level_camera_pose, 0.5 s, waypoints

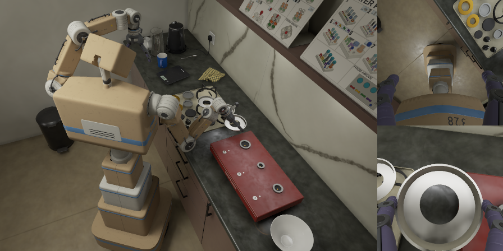R 312 1203 1207, 50 82 29, 50 1 -87, 126, tips 0 -74 146, 0 72 146. L -258 878 1370, 0 100 0, 97 0 -23, 126, tips 0 75 146, 0 -74 147. Base. Camera 1333, 2 72 70, 100 -3 0
R578801552550582529550501413126t500500500i500500500 L435720592500600500597500477126t500500500i500500500 B500500500

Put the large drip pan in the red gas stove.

R588802525556582514524500403115t500522506i500469505
